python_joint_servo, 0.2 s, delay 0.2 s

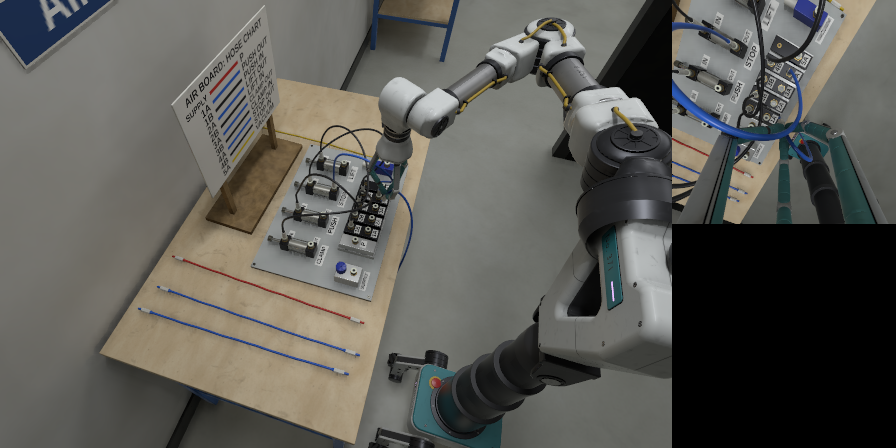R joints 74 77 -82 136 82 -88 -119, 401 -321 1045, 0 0 -100, -100 3 0, 3, tips 0 -5 200, 6 4 200, -10 6 200. Torso joints 497. Base. Camera 330 331 1841, 18 -53 -83, -95 -31 -1
arm.servo_j([1.283, 1.345, -1.423, 2.382, 1.426, -1.528, -2.080])
arm.gripper.move(0.003)
arm.move_thumb(0.000, -0.005, 0.200)
arm.move_index(0.006, 0.004, 0.200)
arm.move_middle(-0.010, 0.006, 0.200)
torso.move(0.497)
base.move(0.000, 0.000, 0.000)

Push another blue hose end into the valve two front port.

arm.servo_j([1.226, 1.288, -1.536, 2.283, 1.296, -1.413, -2.099])
arm.gripper.move(0.000)
arm.move_thumb(0.000, 0.001, 0.197)
arm.move_index(-0.002, -0.001, 0.197)
arm.move_middle(-0.001, 0.001, 0.197)
